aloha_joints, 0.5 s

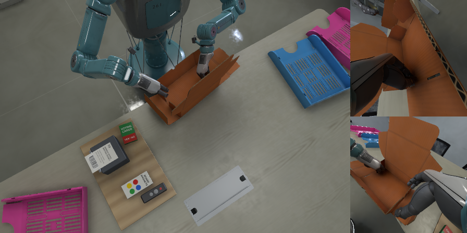R joints 45 47 -7 114 78 -92 19, 497 -251 902, -21 34 -92, 91 41 -6, 78, tips 15 0 124, 21 93 126, 4 93 125. L joints 57 18 -63 111 18 -77 4, 532 8 768, 39 22 -89, -53 85 -2, 0, tips 13 -38 124, 19 -49 124, 3 -52 125. Torso joints 181. Base. Camera 902 -425 1744, -28 18 -94, 55 84 0
[0.992, 0.320, -1.094, 1.931, 0.307, -1.343, 0.075, 0.00, 0.013, -0.038, 0.124, 0.019, -0.049, 0.124, 0.003, -0.052, 0.125, 0.794, 0.816, -0.123, 1.986, 1.360, -1.610, 0.327, 0.81, 0.015, 0.000, 0.124, 0.021, 0.093, 0.126, 0.004, 0.093, 0.125, 0.181, 0.000, 0.000, 0.000]

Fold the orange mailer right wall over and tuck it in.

[0.987, 0.321, -1.101, 1.909, 0.313, -1.332, 0.069, 0.00, 0.019, -0.069, 0.110, 0.020, -0.034, 0.116, 0.005, -0.042, 0.120, 0.500, 0.837, 0.257, 1.694, 1.589, -1.502, -0.024, 0.82, 0.015, 0.000, 0.124, 0.021, 0.093, 0.126, 0.004, 0.093, 0.125, 0.181, 0.000, 0.000, 0.000]
